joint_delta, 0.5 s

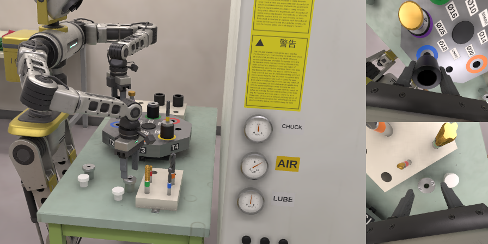R joints 79 68 -100 109 -101 72 -119, 391 -315 76, 0 0 -100, -29 -96 0, 60. L joints 90 25 -95 131 -94 86 -31, 269 50 171, 0 0 -100, 68 -73 0, 50. Torso joints 470. Base. Camera 668 -1637 767, -8 93 -36, 99 10 5

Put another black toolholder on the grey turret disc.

R475486492484481473506500 L463497460489438478499490 B500500500
